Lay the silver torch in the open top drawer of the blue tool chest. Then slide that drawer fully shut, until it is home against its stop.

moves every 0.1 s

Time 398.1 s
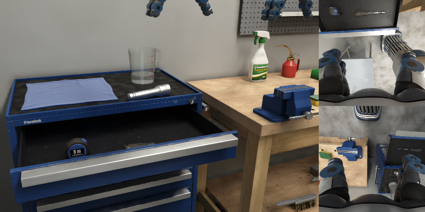C520 R595510472500600500406500465115t500428616i515570617m485570617e666457442 L514505435500600500593500536115t500572616i515429617m485429617e569453381

Li500501500m500501500
L500501502500501501500t500495500i500506500m500506500
L499504506500504501500t500488500i500512500m500512500
L498508512500507502500t500488500i500511500m500511500
L497512518501510504500t500490499i500511499m500511499
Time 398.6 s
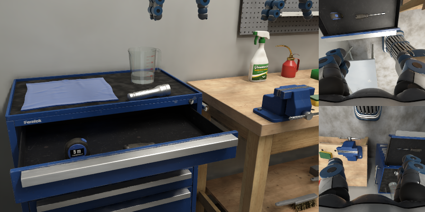C520 R595510472500600500406500465115t500428616i515570617m485570617e666457442 L513508439497600500596502529098t500561616i515441618m485441618e569453383

L496516524501514506500t500490499i500511499m500511499
L495519528501516506500t500489500i500511500m500511500
L495520529501516506500t500488500i500512500m500512500
L495520529502516507500t500488500i500512500m500512500
L495520528502516507500t500488500i500512500m500512500
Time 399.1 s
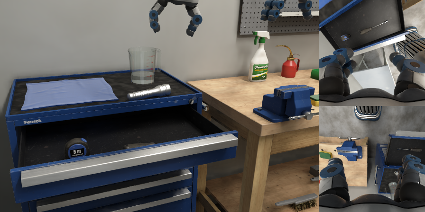C520 R594510472500600500406500465115t500428616i515570617m485570617e666457442 L511519454486599505599514500067t500546616i515457617m485457617e566457391

R501499499 L495521528501516507500t500499500i500501500m500501500
L495521527501517507500t500493499i500506499m500506499
L496522527502517506500t500497500i500503500m500503500
L496522526502516506500t500495500i500505500m500505500
L495522525501516507500t500495499i500504500m500504500
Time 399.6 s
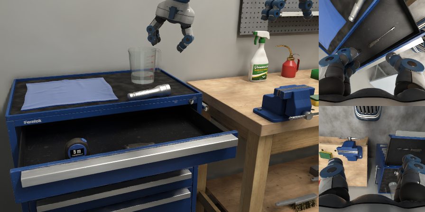C520 R595510472500600500406500465115t500428616i515570617m485570617e666457442 L508531469477597512592525470054t500539616i515463617m485463617e563463399

L495522524501516507500t500487497i500510498m500510498
L496522524502517507500t500497500i500502500m500502500
L496522524502517507500t500502501i500499501m500499501
L496523523501516506500i500497501m500497501
L496523522501516506500
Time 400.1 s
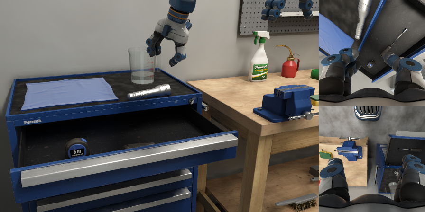C520 R595510472500600500406500465115t500428616i515570617m485570617e666457442 L505543483471593522575536444048t500536616i515465617m485465617e560470407

L496523522502516507500
L496524521502516507500i500499500m500499500
L496524520501517506500
L496523519501516506500
L497521518502514506500
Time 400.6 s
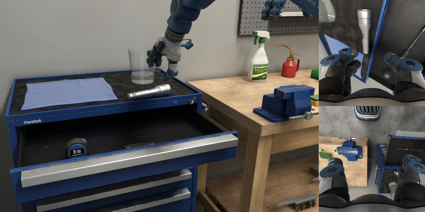C520 R595510472500600500406500465115t500428616i515570617m485570617e666457442 L503557494469589533550545426050t500537616i515464617m485464617e556479413

L498517514502511504500
L498511509501507503500
L499506504500504502500
hold
L500499500
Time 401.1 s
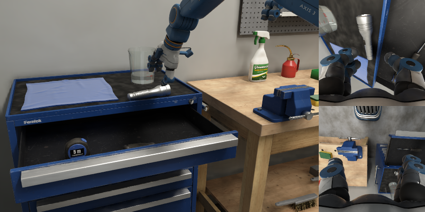C520 R595510472500600500406500465115t500428616i515570617m485570617e666457442 L503561498469588537540547422050t500537616i515464617m485464617e554484415

hold
hold
hold
L497503504t500496500i500504500m500504500
L494508510501500500500t500497499i500502499m500502499
L489516517t500491497i500507498m500507498
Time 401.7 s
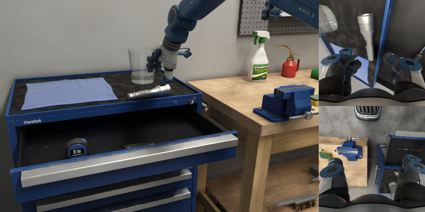C520 R595510472500600500406500465115t500428616i515570617m485570617e666457442 L501563500469587537540548422047t500535616i515466617m485466617e554487417

L485520523501500501500t500497500i500503500m500503500
L486522522t500495499i500504499m500504499
L489521517t500501501i500500501m500500501
L493519510t500497500i500502500m500502500
L496516506t500493498i500506499m500506499
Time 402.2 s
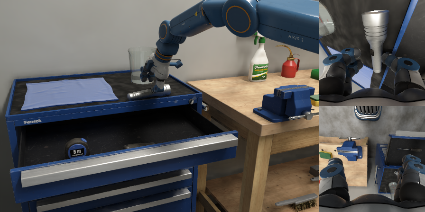C520 R595510472500600500406500465115t500428616i515570617m485570617e666457442 L495574509468587538540548422038t500531615i515470617m485470617e553507426

L497511506t500501501i500500501m500500501
L497508506501500500500t500500501i500501501m500501501
L497506506t500503502i500505501m500505501
L497505505i500512500m500512500
L499504503t500498500i500505500m500505500
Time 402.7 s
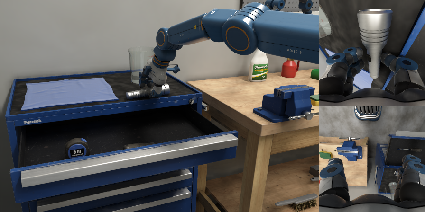C520 R595510472500600500406500465115t500428616i515570617m485570617e666457442 L493579513468587538540549423032t500530616i515475618m485475618e554518430

L500502501t500489496i500506497m500506497
L500502500t500483492i500509494m500509494
L500502500t500480489i500512492m500512492
Lt500484491i500512493
Li500514492m500513493
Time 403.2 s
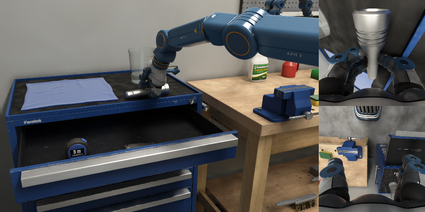C520 R595510472500600500406500465115t500428616i515570617m485570617e666457442 L493580513468587539540549423020t500522613i515479616m485480616e555520430

Lt500485492
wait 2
L501495499
L501487497500499500500
L502475494500496500500
L504468489500493500500
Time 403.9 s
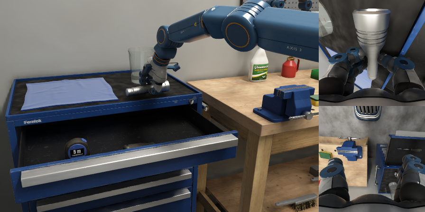C520 R594510472500600500406500465115t500428616i515570617m485570617e666457442 L493575512467587538542549424020t500522614i515479616m485480616e554512429

L508473478500492501500
L512483468500493500500
L514493460500492500500
L516500456500491500500e508455479
L515513459500490499500
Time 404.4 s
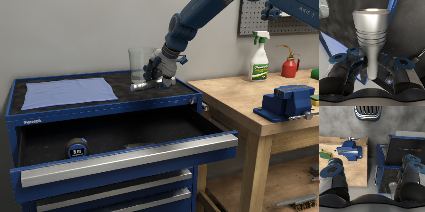C520 R595510472500600500406500465115t500428616i515570617m485570617e666457442 L500568495461586533553550431020t500522614i515479616m485480616e557485418

L512527468500489499500
L508539480499489499500
L504545492499491500500
L501545499500495500500
L500539500500498500500
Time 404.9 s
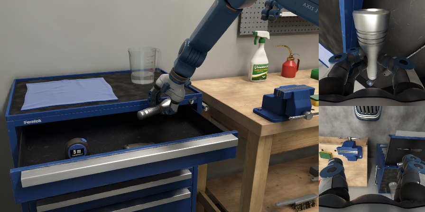C520 R595510472500600500406500465115t500428616i515570617m485570617e666457442 L503588486457587526564549441020t500522614i515479616m485480616e561489426

L500529499
L501519499
L501510499
hold
hold
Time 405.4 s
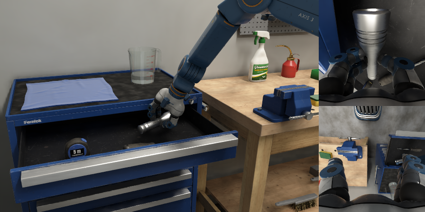C520 R595510472500600500406500465115t500428616i515570617m485570617e666457442 L503598485457587525564549441020t500522614i515479616m485480616e562496430

hold
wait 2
L500503500
L500507500
L500513499
L501515500
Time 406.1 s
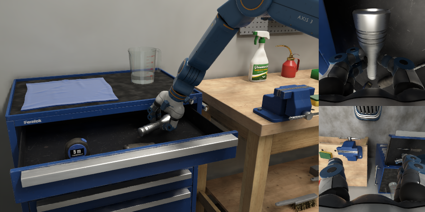C520 R595510472500600500406500465115t500428616i515570617m485570617e666457442 L503602485457587525564549441020t500522614i515479616m485480616e561499431

L501514499
L501511500t500489494i500512494m500511494
L500506500t500496498i500504498m500504498
L500502499t500501500i500499500m500499500
L500498499t500501500i500499500
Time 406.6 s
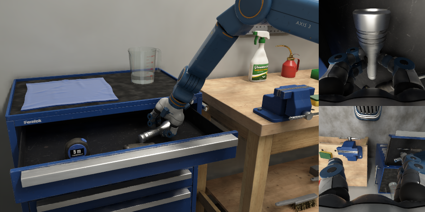C520 R595510472500600500406500465115t500428616i515570617m485570617e666457442 L503607485457587525564549441022t500523614i515478616m485479616e562503433

L500495499t500502500i500498500m500498500
Lt500502500i500498500m500498500
L501498500t500506500i500494500m500493500
Lt500508501i500492501m500491501
Lt500507501
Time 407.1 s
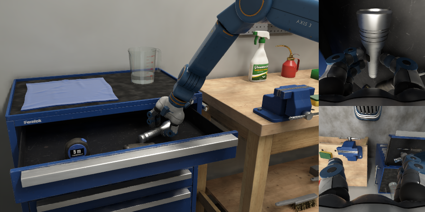C520 R595510472500600500406500465115t500428616i515570617m485570617e666457442 L503606485457587525564549441032t500529614i515473617m485474616e562502432

Lt500505501i500495501m500494501
L500498500
L500492500i500498500
L500485499
L501473499
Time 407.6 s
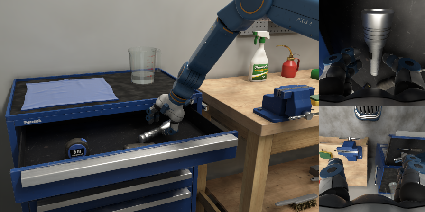C520 R595510472500600500406500465115t500428616i515570617m485570617e666457442 L503602485457587525564549441042t500533615i515469617m485468617e562499431

L501462497500502500500
L502455491500505499500
L503455482500508498500
L504466468501509498500
L505480455501509498500
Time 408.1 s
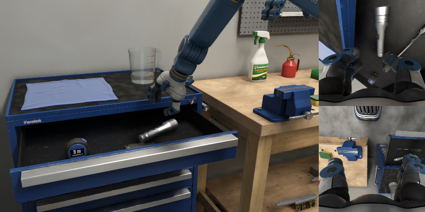C520 R595510472500600500406500465115t500428616i515570617m485570617e666457442 L504581477461587530559549435043t500533615i515468617m485468617e559480417

L505491449500508498500
L504497447500508498500
L504500447500508498500
L505500447500508498500
L505500447500508498500
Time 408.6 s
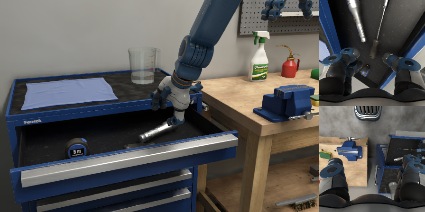C520 R595510472500600500406500465115t500428616i515570617m485570617e666457442 L507579449469588536549547427043t500533615i515468617m485468617e555468396

L505501448501507498500
L504501454501506499500
L504500461500506499500
L504500465500506498500
L503501465500505499500
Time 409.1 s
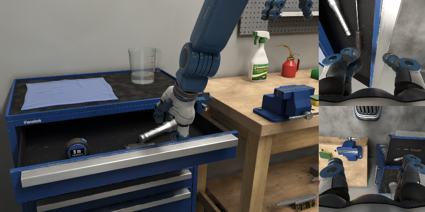C520 R595510472500600500406500465115t500428616i515570617m485570617e666457442 L509579426476588540541547422043t500533615i515468617m485468617e550467369

L502500464501505499500
L503501466501505499500e499511448
L502508460500506499500e500517446
L503518458500507498500e498526446
L501532470501505498500e489528470
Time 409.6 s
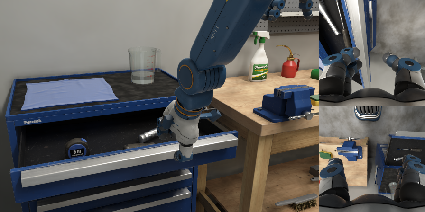C520 R595510472500600500406500465115t500428616i515570617m485570617e666457442 L511583405482589543533546418043t500533615i515468617m485468617e549475342

L499544488e479526505
L497545504
L495538512
L495524513
L495510511
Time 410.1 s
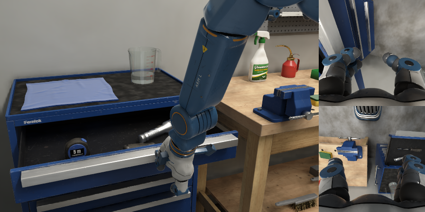C520 R595510472500600500406500465115t500428616i515570617m485570617e666457442 L509603407484588544532547418043t500533615i515468617m485468617e538487351

L497502507
hold
R500500500
hold
hold
hold
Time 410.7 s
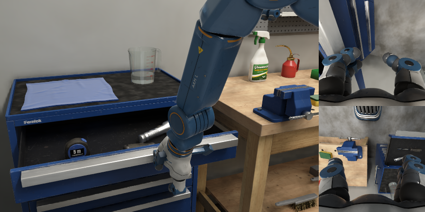C520 R595510472500600500406500465115t500428616i515570617m485570617e666457442 L508604408483588544532547418043t500533615i515468617m485468617e537488354

L498500505
L496500511
L493500518
L490499526
L486500536i500497501m500497501
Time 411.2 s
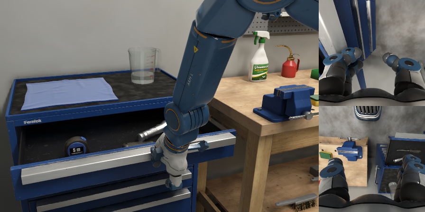C520 R595510471500600500406500465115t500428616i515570617m485570617e666457442 L506604415483588544532547418040t500533615i516471617m485471617e536489358

L483500543i500496501m500496501
L482500547i499495501m499495501
L482500547i499495501m499495501
L482499547i499495501m499495501e494518526
L482499548i499495501m499495501e494521525
